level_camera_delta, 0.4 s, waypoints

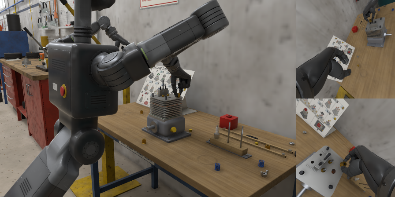R 141 266 1157, -1 100 0, 70 1 71, 5, tips 15 32 124, 16 61 125, 6 44 73, -10 40 65, -21 39 58. L -146 120 1461, 0 100 -1, -100 0 8, 26, tips 15 -26 124, 24 -67 126, 7 -68 125, -10 -41 66, -21 -40 59. Base. Camera 1233, 0 24 97, 100 1 0

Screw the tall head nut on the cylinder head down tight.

R500499501500603499495t502515495i502484495m500500496r500500496l501501496 L500500500500500500501t500500500i500500500m500500500l500500500 B500500500
